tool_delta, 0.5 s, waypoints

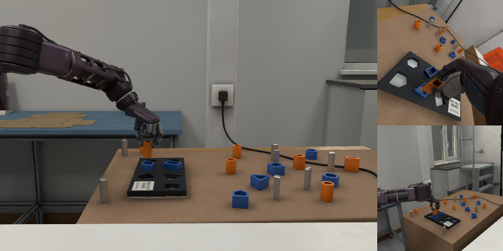R -112 224 918, 0 100 1, 99 0 -11, 20, tips 13 21 105, 20 53 106, 5 54 105, -9 35 48, -18 35 44. Base. Camera 321, 0 19 98, 100 -1 0

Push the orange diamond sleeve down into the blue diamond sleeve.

R499500513500499504485t500508498i499494498m500497499r500500500l500500500 B500500500
